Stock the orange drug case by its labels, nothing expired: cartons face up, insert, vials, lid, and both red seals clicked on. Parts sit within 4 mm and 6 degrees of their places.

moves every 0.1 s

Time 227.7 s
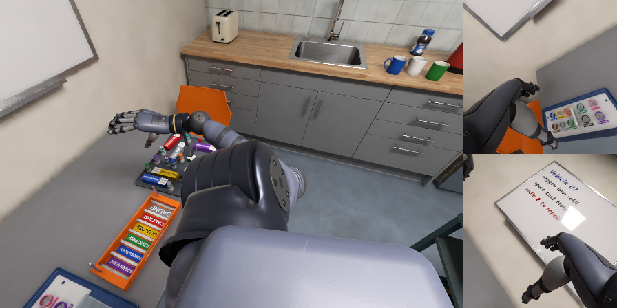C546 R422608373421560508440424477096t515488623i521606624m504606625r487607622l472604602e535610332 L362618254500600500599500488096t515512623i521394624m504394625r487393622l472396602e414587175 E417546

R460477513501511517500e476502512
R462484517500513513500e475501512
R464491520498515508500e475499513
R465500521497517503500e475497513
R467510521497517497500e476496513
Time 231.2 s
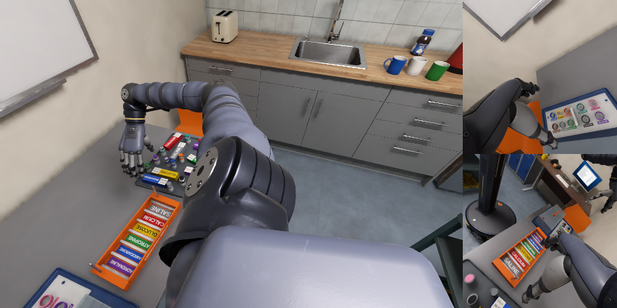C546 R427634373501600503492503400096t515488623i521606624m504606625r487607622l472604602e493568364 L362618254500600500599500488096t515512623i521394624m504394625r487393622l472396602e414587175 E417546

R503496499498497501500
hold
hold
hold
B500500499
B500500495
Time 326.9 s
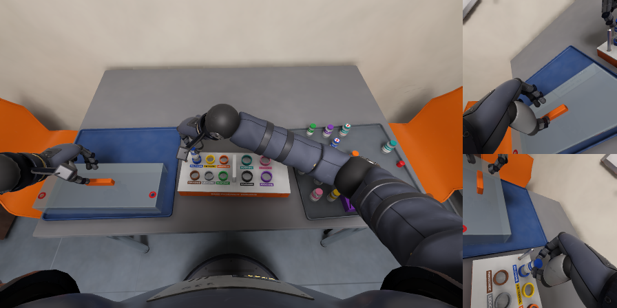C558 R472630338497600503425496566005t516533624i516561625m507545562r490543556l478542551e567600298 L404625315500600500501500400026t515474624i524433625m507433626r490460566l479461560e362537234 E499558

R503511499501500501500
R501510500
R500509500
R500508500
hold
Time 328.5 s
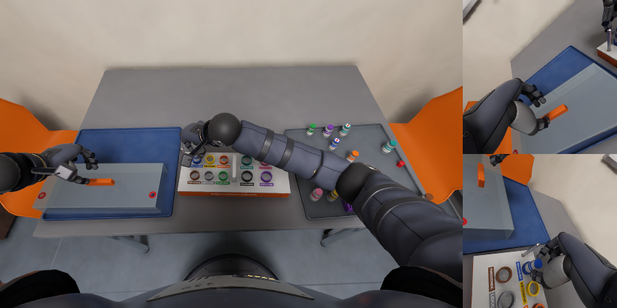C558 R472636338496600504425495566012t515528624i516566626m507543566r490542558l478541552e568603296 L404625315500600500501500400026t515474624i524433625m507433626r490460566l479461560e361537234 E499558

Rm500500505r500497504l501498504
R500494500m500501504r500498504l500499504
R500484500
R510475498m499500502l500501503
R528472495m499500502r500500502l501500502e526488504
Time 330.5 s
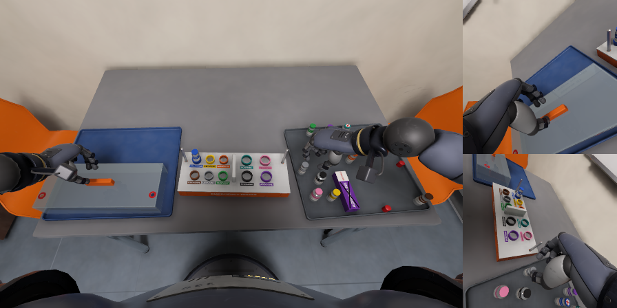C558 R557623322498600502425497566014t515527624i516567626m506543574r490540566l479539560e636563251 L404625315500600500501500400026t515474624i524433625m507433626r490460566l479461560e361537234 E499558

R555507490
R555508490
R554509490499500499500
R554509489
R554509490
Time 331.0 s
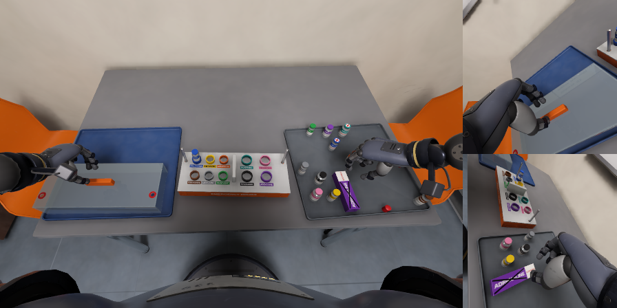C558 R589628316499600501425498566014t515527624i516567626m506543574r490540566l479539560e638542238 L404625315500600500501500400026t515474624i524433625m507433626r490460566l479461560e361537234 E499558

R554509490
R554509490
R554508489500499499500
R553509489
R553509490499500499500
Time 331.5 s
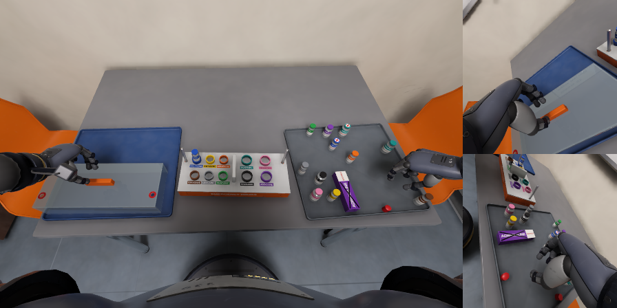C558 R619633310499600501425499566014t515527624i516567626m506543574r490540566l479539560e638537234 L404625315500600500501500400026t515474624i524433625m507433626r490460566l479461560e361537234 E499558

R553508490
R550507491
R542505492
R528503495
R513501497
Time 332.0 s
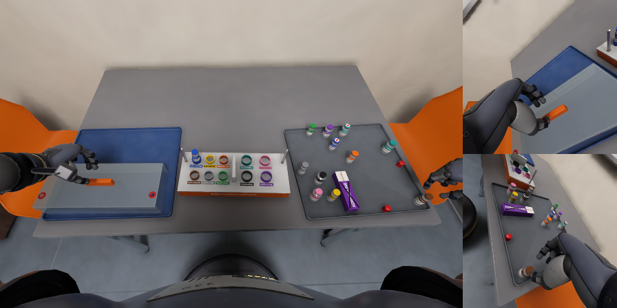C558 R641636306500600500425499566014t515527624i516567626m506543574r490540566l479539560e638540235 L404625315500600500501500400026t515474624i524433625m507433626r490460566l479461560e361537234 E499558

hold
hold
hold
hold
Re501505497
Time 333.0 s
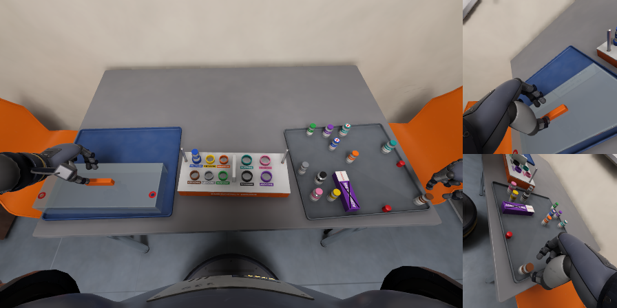C558 R643636305500600500425500566014t515527624i516567626m506543574r490540566l479539560e638543233 L404625315500600500501500400026t515474624i524433625m507433626r490460566l479461560e361537234 E499558

Re501505496
R500500500
Re500506496 Le500500501
hold
Re500506496 Le500500501
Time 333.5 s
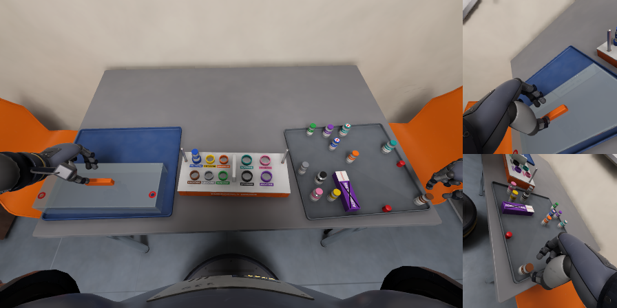C558 R643636306500600501425500566014t515527624i516567626m506543574r490540566l479539560e638545231 L404624315500600500501500400026t515474624i524433625m507433626r490460566l479461560e361537234 E499558

hold
Re500507495 Le500500501
hold
Re499508495 Le500501500
Re499509496
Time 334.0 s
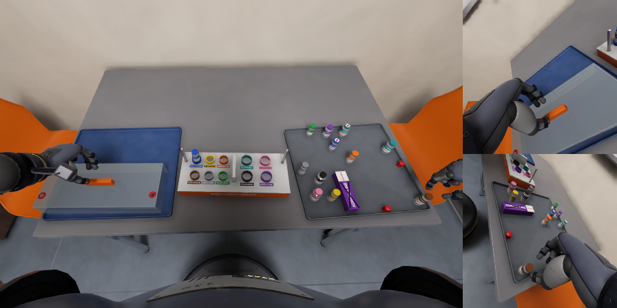C558 R643636305500600500425500566014t515527624i516567626m506543574r490540566l479539560e638549229 L404625315500600500501500400026t515474624i524433625m507433626r490460566l479461560e361537234 E499558

hold
hold
Re499503498
hold
hold
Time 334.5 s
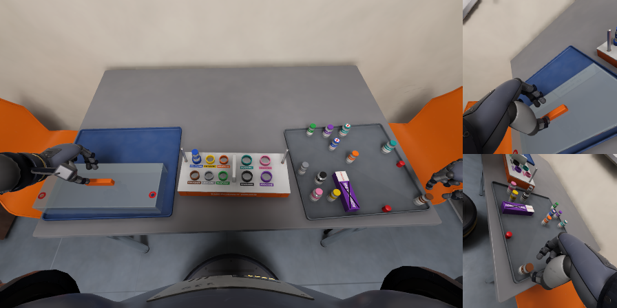C558 R643636305500600500425500566014t515527624i516567626m506543574r490540566l479539560e638551228 L404625315500600500501500400026t515474624i524433625m507433626r490460566l479461560e361537234 E499558

hold
R500505499t500498500i499502499
R500510498
R501514499i499502500
R500515500500499499500
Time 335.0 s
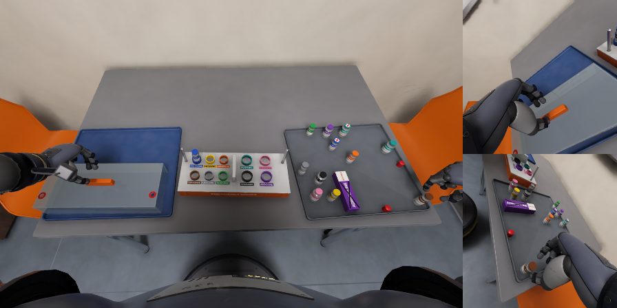C558 R643640305500600500425500566016t515525624i515568625m506543574r490540566l479539560e638551230 L404625315500600500501500400026t515474624i524433625m507433626r490460566l479461560e361537234 E499558

R500514500
R500512500500500500500
R500507500
hold
hold
Rt500504500i500495500
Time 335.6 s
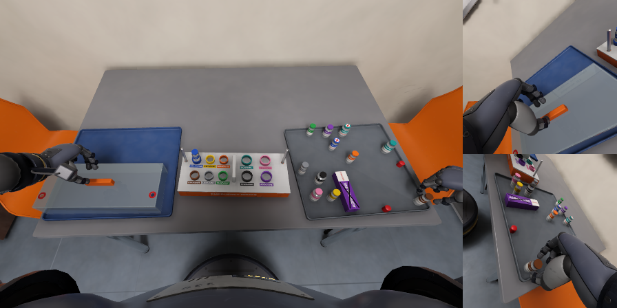C558 R643645305500600500425500566017t515525624i515569626m506543574r490540566l479539560e638551234 L404625315500600500501500400026t515474624i524433625m507433626r490460566l479461560e361537234 E499558

Rt500505500i500494500
Ri500494500
Rt500504500i501494500
Rt500503500i501494500
Rt500503500i501494500
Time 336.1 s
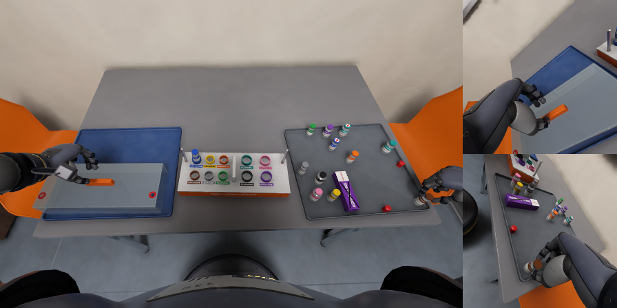C558 R643645305500600500425500566008t515530624i516561626m506543574r490540566l479539560e638551234 L404625315500600500501500400026t515474624i524433625m507433626r490460566l479461560e361537234 E499558

Rt500502499i500496498
Rt501507498i501493497m500500498r500500498l500500498
Rt501512497i502489496m500500497r500500497
Rt501512497i502490497l501500497
R500499500m500500497r500500497
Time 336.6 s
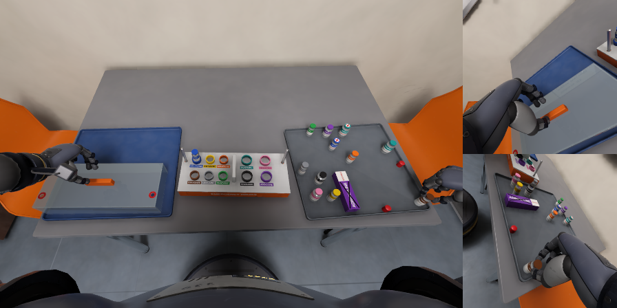C558 R643645305500600500425500566005t515531624i516559625m506544572r490540563l479539558e638551234 L404625315500600500501500400026t515474624i524433625m507433626r490460566l479461560e361537234 E499558

R500490500i501489497m500500497r500500497l501501497e501497494
R497480500m500500497
R485473501m500500497r500500497l500500498
R471470503m500500497l500500498
R459474504m500500497r500501497l500500498
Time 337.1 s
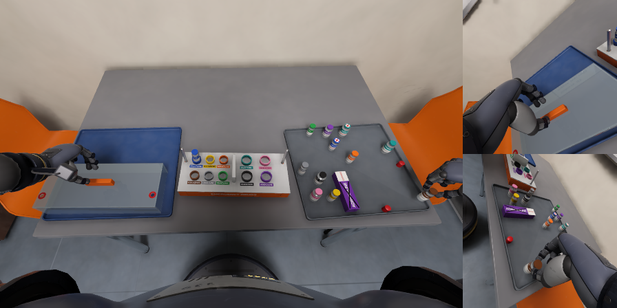C558 R639636306500600500425500566006t515531624i516559626m506544568r491540560l479539554e638550226 L404625315500600500501500400026t515474624i524433625m507433626r490460566l479461560e361537234 E499558

R453480505
R450485505m500500497l500501498 L500500500
R449488505500500501500
R448490505m500501498r499501499
R447491505
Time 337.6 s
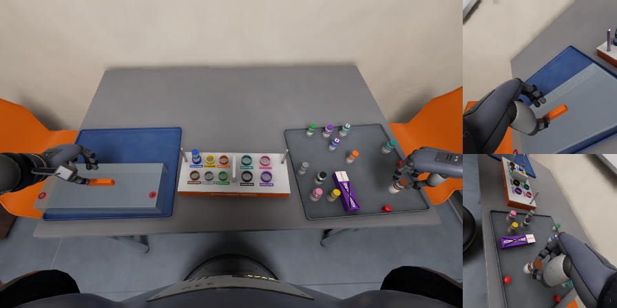C558 R610626309500600500424500566006t515531624i516559626m506544564r490541557l479541552e637548223 L404625315500600500501500400026t515474624i524433625m507433626r490460566l479461560e361537234 E499558

R448492506m500501499r499501499l500501499
R448492506
R448493505500500501500
R447495505
R447495506501500501500
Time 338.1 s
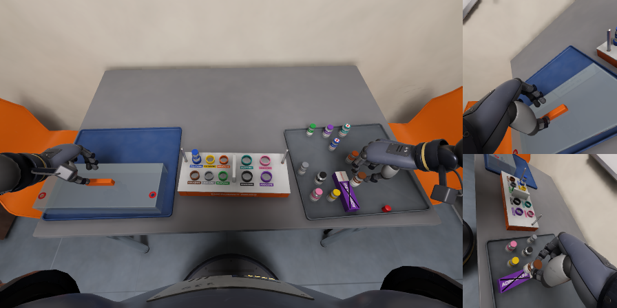C558 R582622312500600500424500565006t515531624i516559626m506545563r490542556l478542551e639547233 L404625315500600500501500400026t515474624i524433625m507433626r490460566l479461560e361537234 E499558

R447496506
R448496506
R448496505500501501500
R448497505e490504551
R447498506e486504555
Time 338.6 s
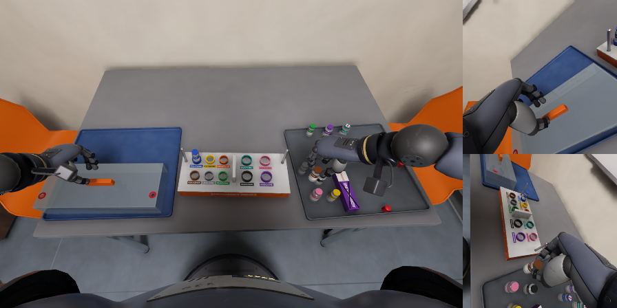C558 R553620315499600501424499565006t515531624i516559626m506545563r490542556l478542551e636550256 L404625315500600500501500400026t515474624i524433625m507433626r490460566l479461560e361537234 E499558

R448499506e480505557
R447500505500500501500
R447499506
R448500505
R448501505
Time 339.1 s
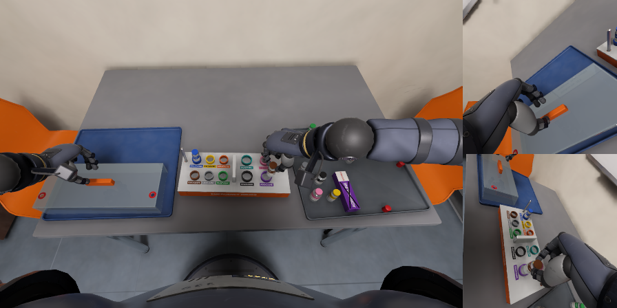C558 R525620318499600501424498565006t515531624i516559626m506545563r490542556l478542551e621555286 L404625315500600500501500400026t515474624i524433625m507433626r490460566l479461560e361537234 E499558

R448502506501501501500e456514544
R447503506e454513540
R447505505e452514535
R448506504e451514530
R449507505e451515524
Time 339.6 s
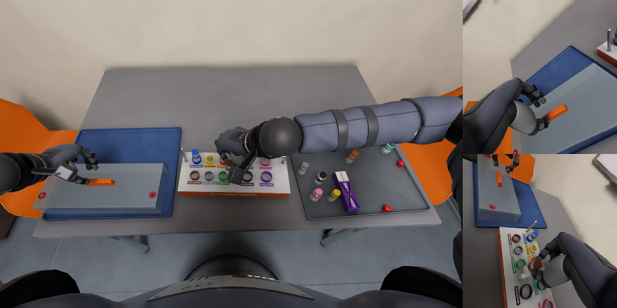C558 R496622321498600502425498566006t515531624i516559626m506545563r490542556l478542551e596563307 L404625315500600500501500400026t515474624i524433625m507433626r490460566l479461560e361537234 E499558

R449510505e450513520
R452512505501500501500
R459515504
R469515503
R484509501
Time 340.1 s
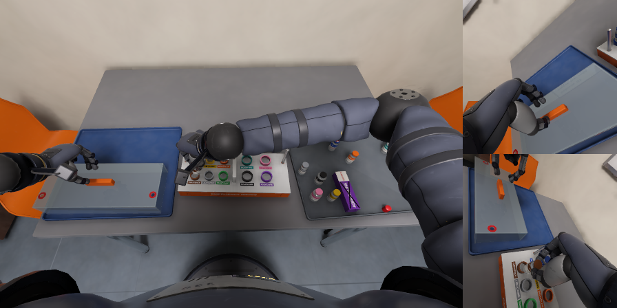C558 R474628323498600502425497566006t515531624i516559626m506545563r490542556l478542551e573570314 L405625315500600500501500400026t515474624i524433625m507433626r490460566l479461560e362537234 E499558

hold
R501500500
hold
hold
R501505501501499500500
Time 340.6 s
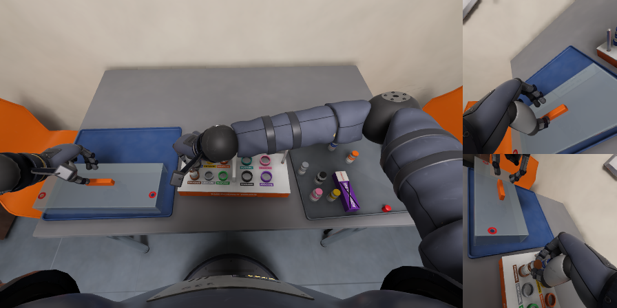C558 R471630324497600502425496566006t515531624i516559626m506545563r490542556l478542551e571571314 L404625315500600500501500400026t515474624i524433625m507433626r490460566l479461560e361537234 E499558

R502509501
R502510500501500500500
R501509500
R500509500
R500508500
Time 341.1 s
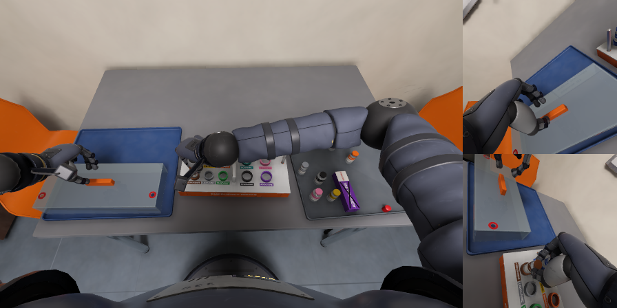C558 R472635324497600504424495565006t515531624i516559626m506545563r490542556l478542551e572574313 L404625315500600500501500400026t515474624i524433625m507433626r490460566l479461560e361537234 E499558

hold
R500501500
Rt502511497r500501500
hold
Rt502508498i501492498
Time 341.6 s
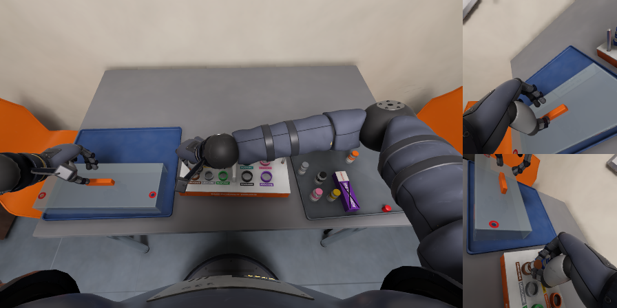C558 R472636324497600504424495565006t515531624i516559626m506545563r490543556l478542551e572575313 L404625315500600500501500400026t515474624i524433625m507433626r490460566l479461560e361537234 E499558

Rt500503499i500497499
Rt500499500i500501500r500499500
Rt500498500i500502500
Rt500497500i500503500
Rt500496500i500504500
Rt499496500i499506499m500499505r500499504l501498502
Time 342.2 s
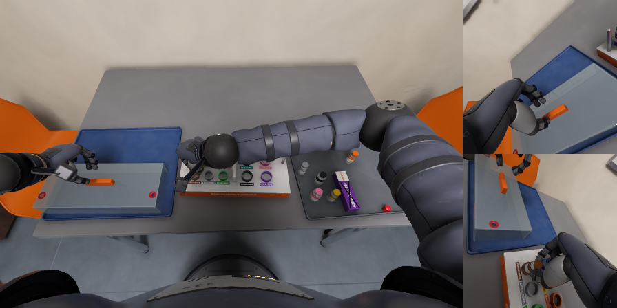C558 R472636324497600504424495565012t515527624i516563626m506545563r490542556l478542551e572575313 L404625315500600500501500400026t515474624i524433625m507433626r490460566l479461560e361537234 E499558

Rt500499500m500499504l500498505
Rm500499507r500499507
Rt500501500i500501500m500500504
R500498500m500501504r500500504l500501503
R500489500m500500502r500500502e501491503
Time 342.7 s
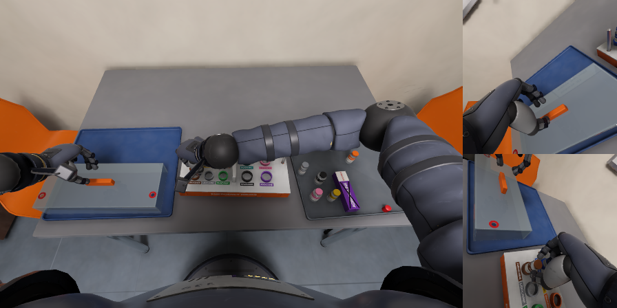C558 R472636324497600504424495565015t515526624i515568625m506544570r490540564l478540556e572575313 L404625315500600500501500400026t515474624i524433625m507433626r490460566l479461560e361537234 E499558

R503479499m500500502r500500502l501500502e504484505
R518474497m500500502
R534475495m500500502l500500501
R545482494499500500500l500500501
R551491493m500500502e549486484
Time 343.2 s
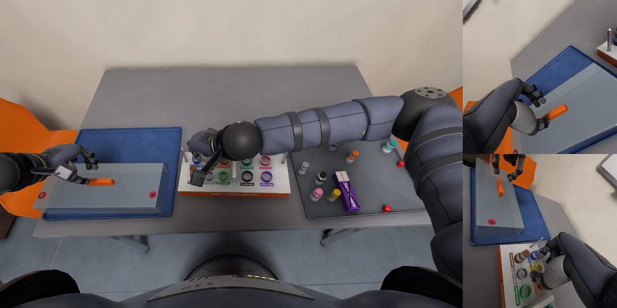C558 R484624322497600504425496566014t515526624i515568625m507544573r490540566l478540559e585567311 L405625315500600500501500400026t515474624i524433625m507433626r490460566l479461560e362537234 E499558

R552497493e550488479
R552502492499500499500l501499501e549491474
R551505493e548493469
R551507493e546491465
R552509493499500499500e543490462
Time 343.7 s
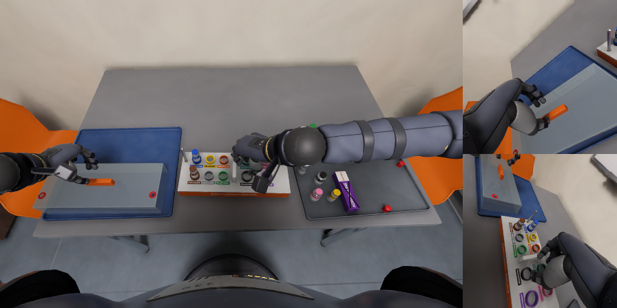C558 R512626318498600503425496566014t515526624i515568625m507544574r490540566l479539560e611562296 L404625315500600500501500400026t515474624i524433625m507433626r490460566l479461560e361537234 E499558

R552509493e540490458
R551510493e537489455
R551510493499500499500e532486455
R551510493
R551510493
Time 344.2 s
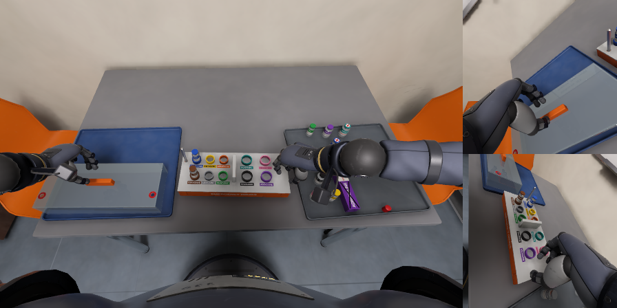C558 R540631314499600502425498566014t515526624i515568625m507544574r490540566l479539560e630555272 L404625315500600500501500400026t515474624i524433625m507433626r490460566l479461560e361537234 E499558

R551510493
R551510493499500499500
R551509493
R549506493
R543504494
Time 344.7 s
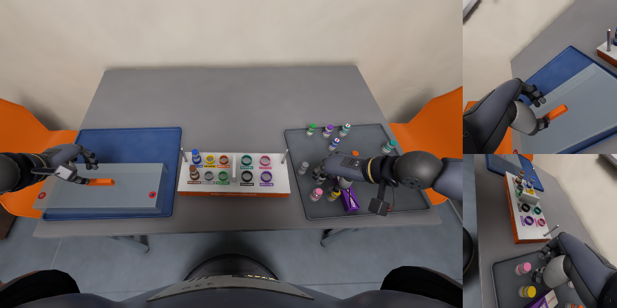C558 R568635310499600501425499566014t515526624i515568625m507544574r490540566l479539560e638550247 L404625315500600500501500400026t515474624i524433625m507433626r490460566l479461560e361537234 E499558

R534503495499500499500
R519501497
R506500499
hold
hold
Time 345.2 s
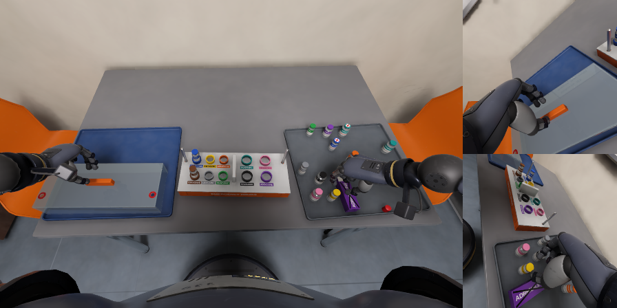C558 R577636309500600500425500566014t515526624i515568625m507544574r490540566l479539560e639549239 L404625315500600500501500400026t515474624i524433625m507433626r490460566l479461560e361537234 E499558

R500505500t500498500i500501500
R501511499
R501515499i500501500
R500516500
R499514500
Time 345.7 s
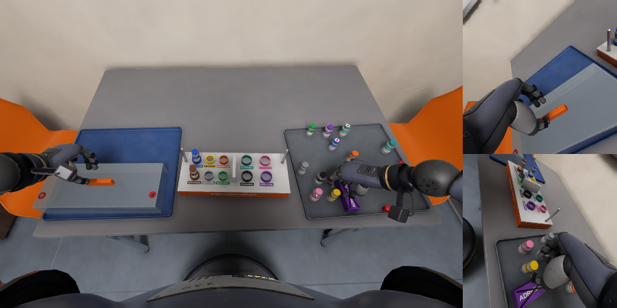C558 R577641308500600500425500566017t515525624i515569625m507544574r490540566l479539560e638550243 L404625315500600500501500400026t515474624i524433625m507433626r490460566l479461560e361537234 E499558

R500511500
R500507500
hold
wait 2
Rt500505500i500496500
hold
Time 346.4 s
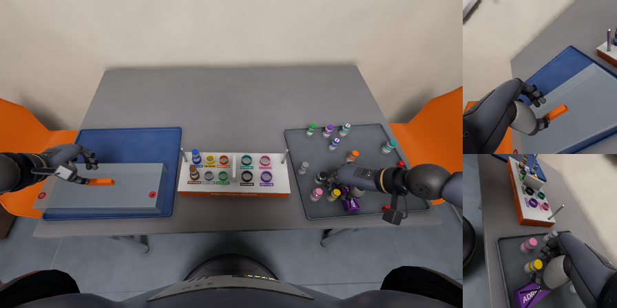C558 R577645309500600500425500566017t515525624i515569625m507544574r490540566l479539560e638551245 L404625315500600500501500400026t515474624i524433625m507433626r490460566l479461560e361537234 E499558

Ri500496500
Rt500504500i500496500
Rt500504500i500496500
Ri500496500
Ri500499500
Rt500503499i500496499m500500499l500500499
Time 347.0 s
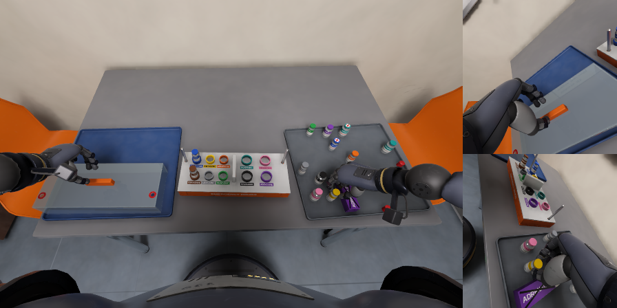C558 R577645309500600500425500566007t515531625i515563626m507544574r490540566l479539560e638551245 L404625315500600500501500400026t515474624i524433625m507433626r490460566l479461560e361537234 E499558

Rt500508498i501492498m500500497r500500498l500500498
Rt501511496i502489496r500500497l501500497
R500495500t501510497m500500497r500500497
R500485500t502511497i502489497m500500497r500500497l501500497
R494474502m500500497r500500497
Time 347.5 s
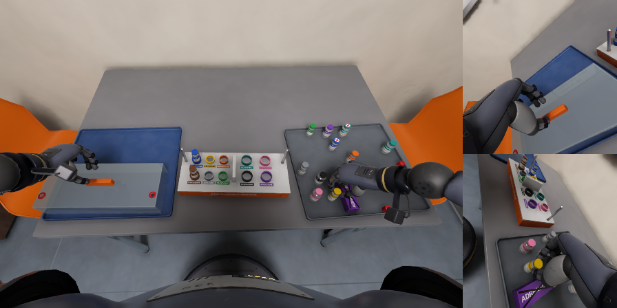C558 R577643308500600500425500566005t515533624i516561625m507544571r490540563l479539557e638550243 L404625315500600500501500400026t515474624i524433625m507433626r490460566l479461560e361537234 E499558

R484465505m500500497r500500497l500500498
R473462508t501511497m500500497r500500497l500500498
R464465511
R458472513m500500497r500501497l500501498
R455478514500500501500e493498544
